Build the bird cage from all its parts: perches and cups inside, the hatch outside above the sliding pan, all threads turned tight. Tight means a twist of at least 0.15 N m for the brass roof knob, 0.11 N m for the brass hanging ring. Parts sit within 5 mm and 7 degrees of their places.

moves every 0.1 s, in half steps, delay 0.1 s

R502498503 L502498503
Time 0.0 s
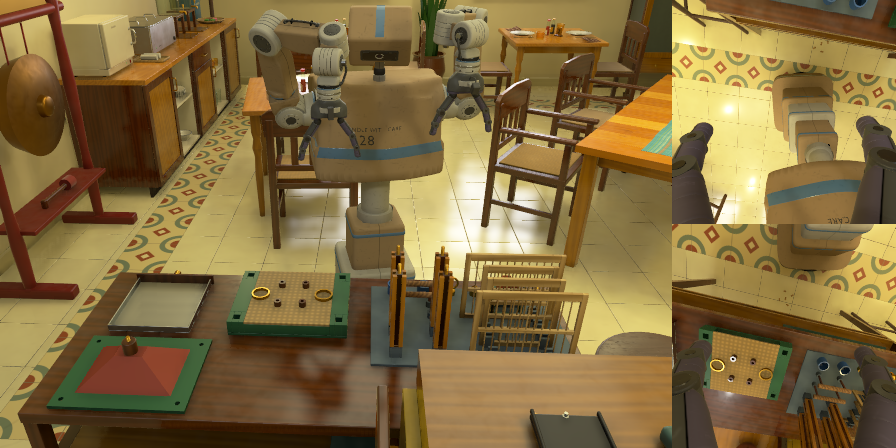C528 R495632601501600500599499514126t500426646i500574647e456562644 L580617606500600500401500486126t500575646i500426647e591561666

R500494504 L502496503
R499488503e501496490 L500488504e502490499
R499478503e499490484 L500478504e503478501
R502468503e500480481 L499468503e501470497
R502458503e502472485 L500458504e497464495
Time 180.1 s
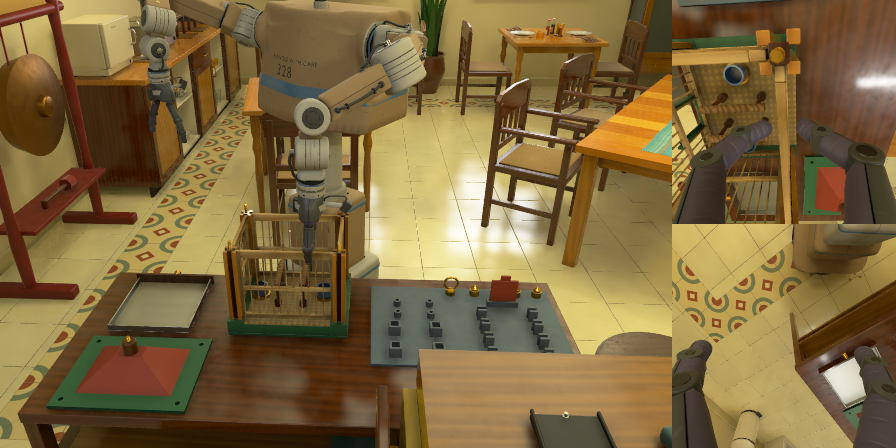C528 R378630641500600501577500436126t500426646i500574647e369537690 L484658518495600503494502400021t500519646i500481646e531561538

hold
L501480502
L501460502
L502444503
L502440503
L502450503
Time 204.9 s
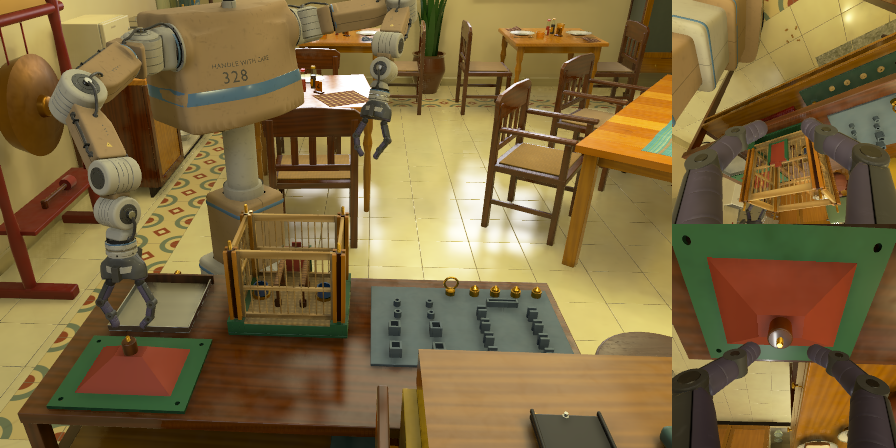C528 R391680488499598480600499493042t500470646i500529647e367576538 L522646639482593467587500452030t500524646i500477646e548555709

hold
R493514500
R490534495
R491540494
R497534495500498500500
R498530497
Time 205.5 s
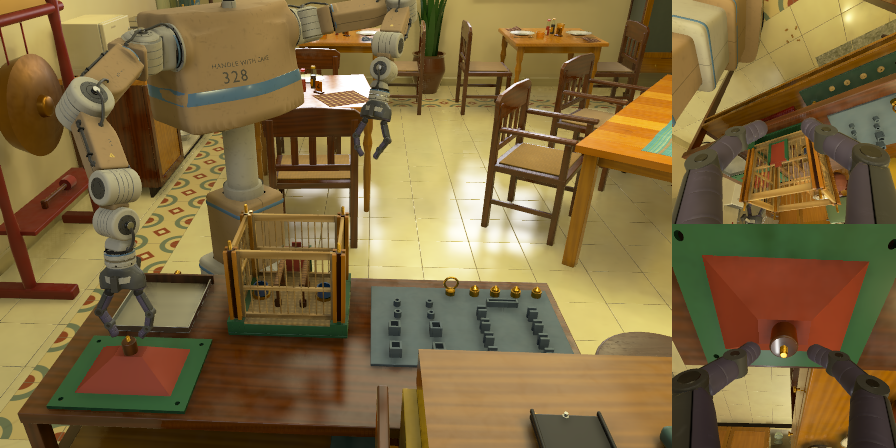C528 R390687486499598480600500493042t500470646i500529647e371581538 L522646639482593467587500452030t500524646i500477646e548555709

R499526498
R501514502
R502502503
hold
Rt500504500i500495500
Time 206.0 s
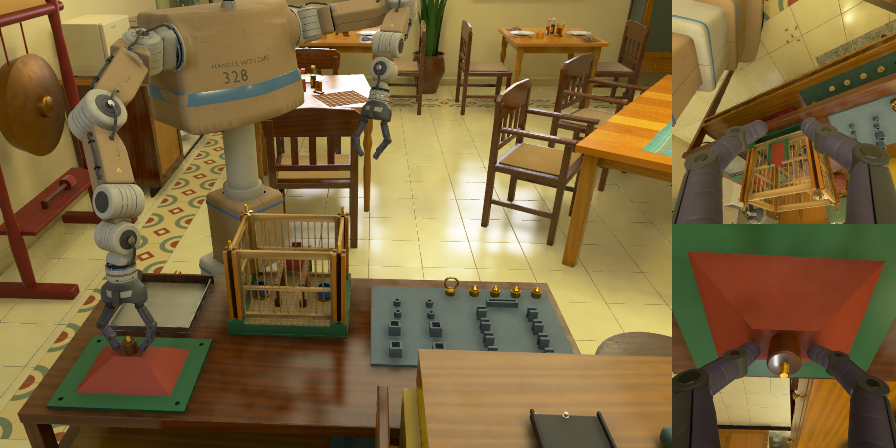C528 R390693485499598480600500494042t500470646i500529647e375586539 L522646639482593467587500452030t500524646i500477646e548555709

hold
Rt500504500i500495500
Rt500504500i500495500
Rt500504500i500495500
Rt500504500i500495500
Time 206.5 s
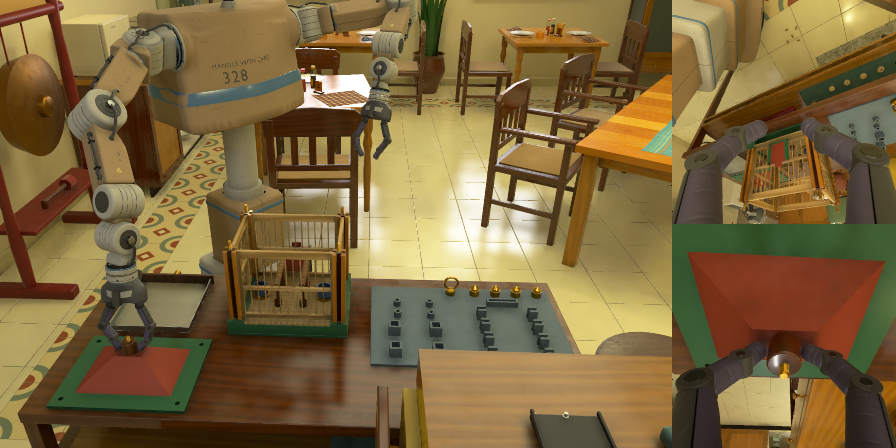C528 R390693485499598480600500494030t500476646i500523647e375586539 L522646639482593467587500452030t500524646i500477646e548555709

Rt500504500i500499500
Rt500504499i500492498
Rt500516494i500474489
R499496503t500526487i500459477
Rt500530485i500456473
Rt500530484
hold
Rt500530485
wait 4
R499492506
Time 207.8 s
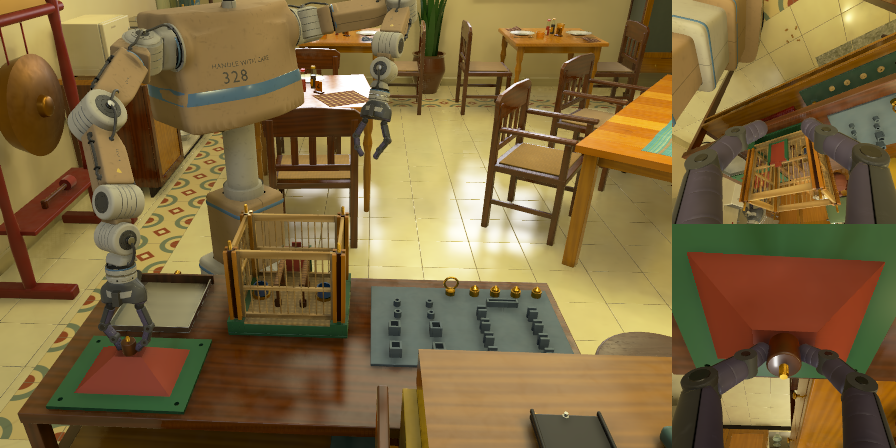C528 R390693485499598480600500494022t500480645i500519646e375587539 L522646639482593467587500452030t500524646i500477646e548555710

hold
R499492503
hold
hold
R500464504
R499434506
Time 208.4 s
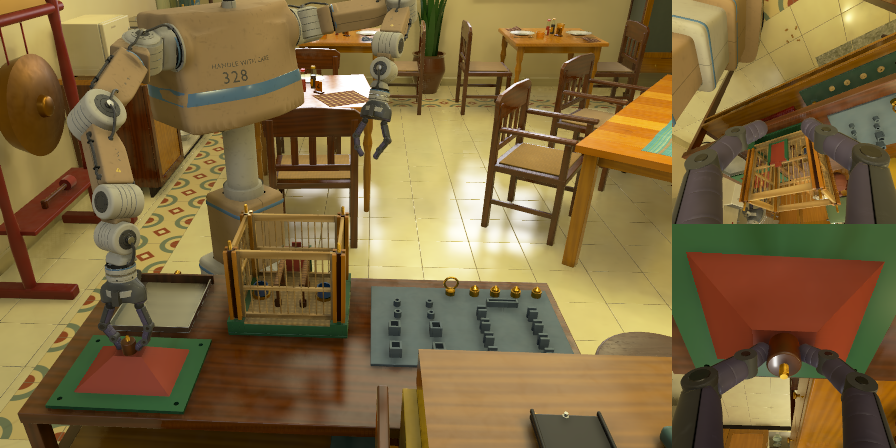C528 R390692485499598480600500494022t500480645i500519646e375586539 L522646639482593467587500452030t500524646i500477646e548555710

R499406510
R500390519
R501382532
R501388542
R501390547
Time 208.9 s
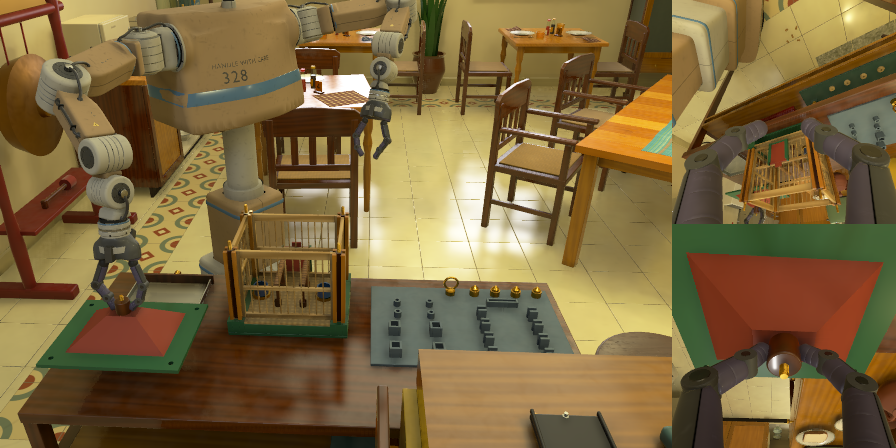C528 R390666490499598479600499494022t500480645i500519646e361571539 L522646639482593467587500451030t500524646i500477646e548555710

R500392549
R501394551e467468516
R503396550e477472512
R504410545e491468508
R506422539e500450507
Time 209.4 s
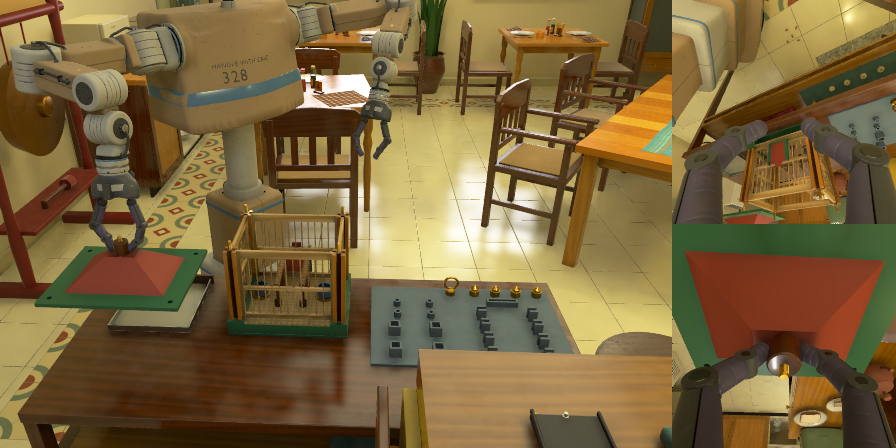C528 R390639502500598479600499494022t500480645i500519646e348562544 L522646639482593467587500451030t500524646i500477646e548555710

R509430537e505436508
R528432544e518434505
R554438556e539434499
R580460556e565438490
R599482551e585446485
